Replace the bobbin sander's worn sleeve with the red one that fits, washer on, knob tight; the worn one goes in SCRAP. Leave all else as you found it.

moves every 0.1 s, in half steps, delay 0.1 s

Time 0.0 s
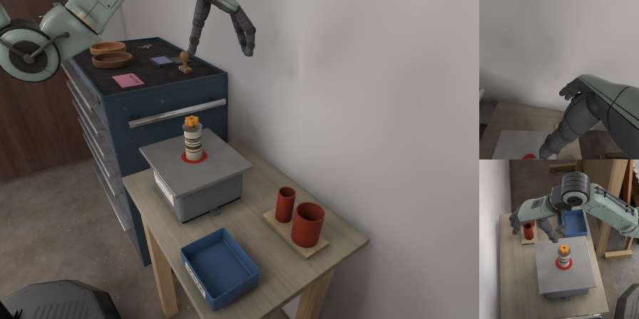C535 R490548439500600500598500518115t519487648i527625649m505626650r484626645e401540392

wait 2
Ri501500500m501500500r500488501
Ri502500500m502500500r500451492
Ri503500500m502500500r502430465
Rm502500500r503441438
Rr504473445
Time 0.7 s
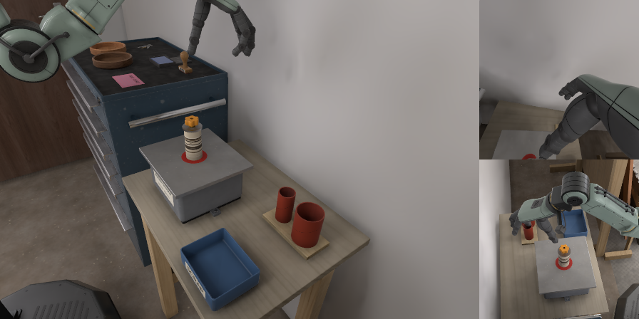C535 R490548439500600500598500518115t519487648i529625649m507626650r483576635e401540392

hold
Rr500500491
Ri500499500
R492500489500504500500t500504501i500494501m500496500
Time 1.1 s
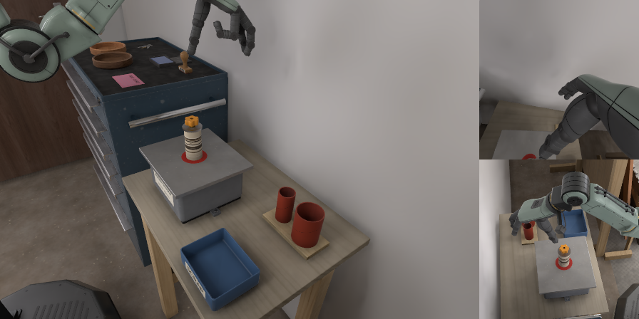C535 R490548439500600500598500518115t519487647i530625649m508626650r487549581e401540392

R479500476500512500500t500507501i500491501m500493500
R465502458500520500500t500510501i500489500m500490500
R452508444500526500500t500510500i500489500m500489500
R449522441500530500500t500510500i500491500m500489500
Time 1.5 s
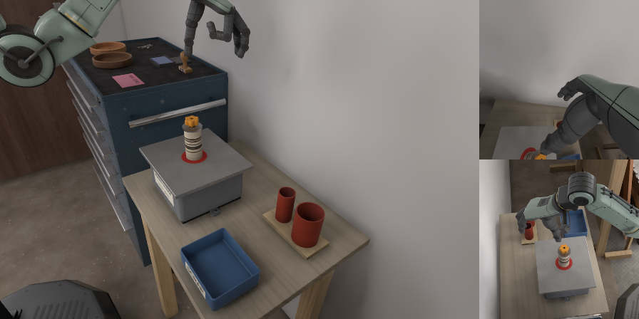C535 R486548434500600500600500509103t520494649i530615650m508619650r487549580e398543390

R454538445499530502500t500505500i500496500m500495500
R463556454499532502500t500505500i500497500m500495500
R471572465497532501500t500505500m500498500
R479578476497530501500t500516500i500493500m500492499r500500497
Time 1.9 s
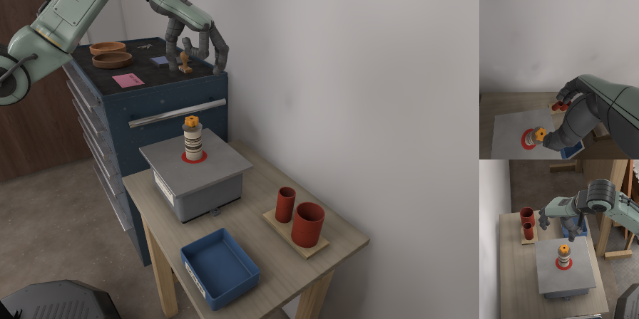C535 R476556422500600501599500486085t520503649i530607650m508609650r487549580e387550384

R487576486500528500500t500501500i501500500m500498500r499500500
R495564493500518500500r500500501
R499546497i500503500
R498528499
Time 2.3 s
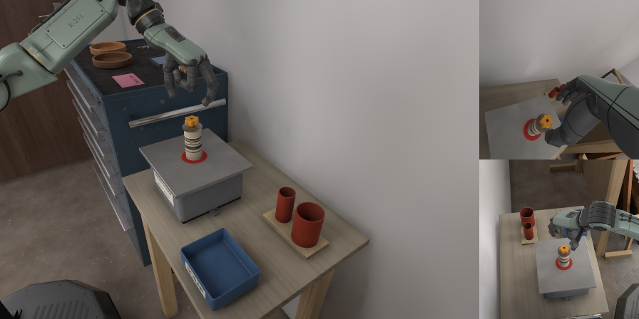C535 R473572418500600501594500467076t520509649i531605650m508605650r486548579e379553380

R500510500500500500500
R500500500
hold
hold
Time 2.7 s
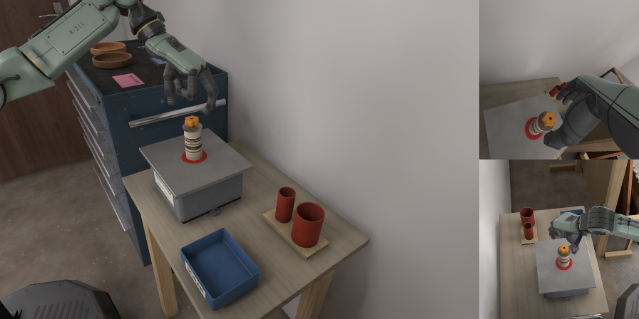C535 R472576418500600500594500466080t520506649i530605650m508605650r487549580e378554380

hold
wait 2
R500514500t500502500i500499500m500498500
R501528498t500506500i500495500m500494500
R501536498t500509500i500492500m500491500
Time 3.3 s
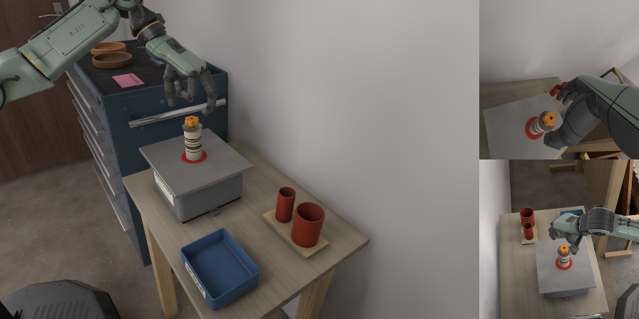C535 R472578418500600500594500466078t520507649i530605650m508604650r487549580e377554379

R501536498t500511500i500490500m500490500
R501532498t500511500i500489500m500489500
R502524501t500510500i500489500m500489500
R500514500t500509500i500489500m500489500
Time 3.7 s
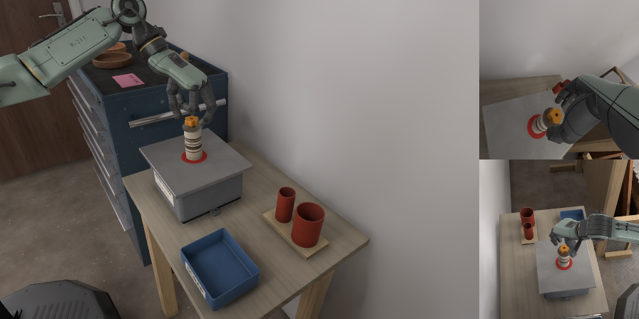C535 R473585418500600500594500466053t520520649i530592650m508591650r487549580e375555378

Rt500509500i500489500m500489500
R500500500t500510500i500489500m500489500
Rt500510500i500489500m500490500
Rt500511500i500497500m500500499
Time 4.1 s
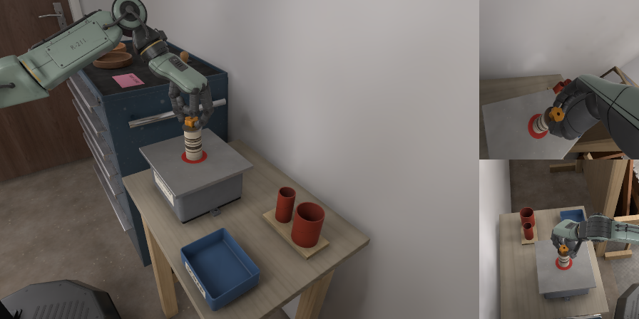C535 R473587418500600500594500466029t520530649i531579650m508579651r487549580e375555378

Rt501510497i499495498m500494497r500500498
Rt502522493i498489496m500489495r500500496
Rt503531488i498483494m499483493
Rr500500496
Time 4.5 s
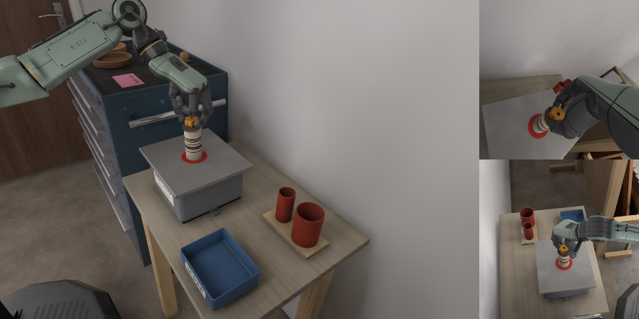C535 R473587418500600500594500466027t520532649i531578650m508578650r487549577e375555378

Rt503532489i498482494m499482493r500500497
Rr500500497
Rr500500497
hold
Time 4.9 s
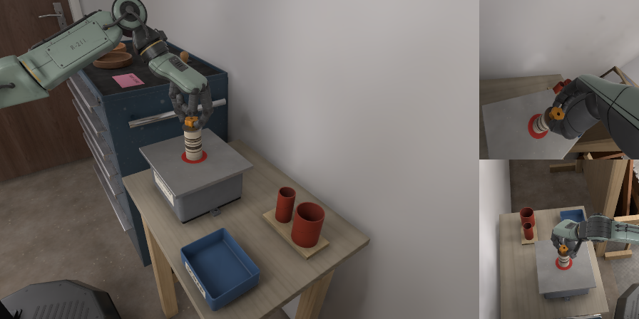C535 R473587418500600500594500466026t520533649i531577650m508578650r487549573e375555378

Rr500501497
hold
Rr500501497
R500500500500496500500
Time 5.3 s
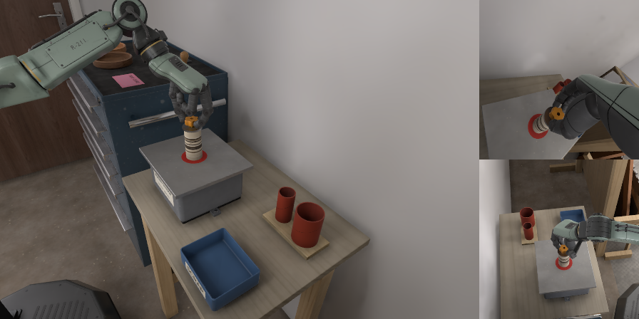C535 R473587418500600500594500466026t520533649i531577650m508578650r487550570e375555378

R500500500500470500500r500501498
R500500500500444500500
R500500500500434500500
R500500500500434500500
